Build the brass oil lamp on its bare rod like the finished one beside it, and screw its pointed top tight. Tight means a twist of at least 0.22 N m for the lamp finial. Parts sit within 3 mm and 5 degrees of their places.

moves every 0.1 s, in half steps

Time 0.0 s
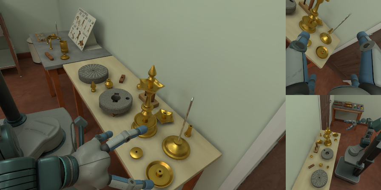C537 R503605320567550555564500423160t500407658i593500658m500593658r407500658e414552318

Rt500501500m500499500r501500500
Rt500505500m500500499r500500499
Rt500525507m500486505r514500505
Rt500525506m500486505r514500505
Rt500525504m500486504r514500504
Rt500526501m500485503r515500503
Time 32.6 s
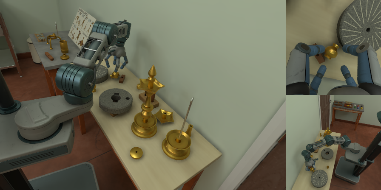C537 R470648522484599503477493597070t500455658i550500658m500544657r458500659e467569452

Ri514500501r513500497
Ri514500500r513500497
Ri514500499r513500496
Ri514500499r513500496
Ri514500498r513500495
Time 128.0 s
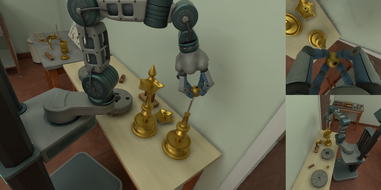C537 R560586380538592497560473424034t500472656i525500656m500525657r472500657e465531398

R499512499
R499514501500500503500
R500512500
R500510500
R499508501
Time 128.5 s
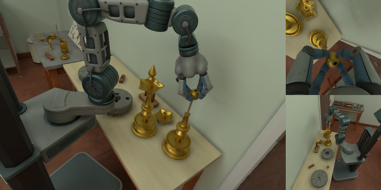C537 R560590380537593497560474425034t500472656i525500656m500525657r472500657e466531399

hold
hold
Ri471500483m501467479r533500481
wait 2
R499510499
R499524499
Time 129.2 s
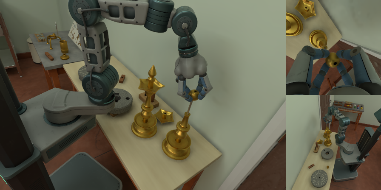C537 R560591380537593497560474425034t500472656i525500656m500525657r472500657e466531399

R500546500
R500562500
R500570500
R500566500
R500546500
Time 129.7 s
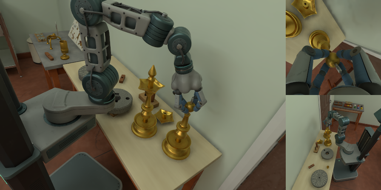C537 R560607380537593497560474425034t500472656i525500656m500525656r472500657e468531399

R499524499
R499508499
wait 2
Rt500510496i485500493m501482491r518500492
Rt500499500i499500500m500499500r499500500
Rt500498500i502500500m500502500r498500500
Rt500496500i504500500m500504500r496500500
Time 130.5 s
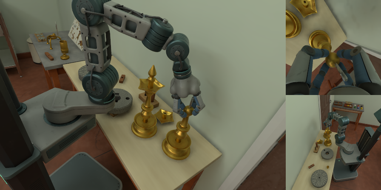C537 R560610380537593497560473425037t500470656i527500657m500527657r470500657e468531399

R500502500t500494500i508500500m500508500r495500500
Rt500493501i510500500m500509500r494500500
Rt500497501i507500501m500506501
Ri503500500r498500500
R497492500
